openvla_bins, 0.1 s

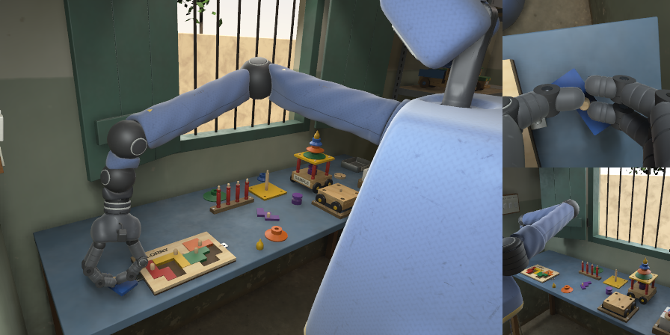R -334 283 818, -7 99 9, -89 -2 -46, 1, tips 0 -14 158, 15 8 159, -15 12 160. Camera 619, 5 -93 -36

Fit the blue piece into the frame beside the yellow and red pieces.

131 127 130 129 115 122 0 128 128 128 128 128 128 128 128 128
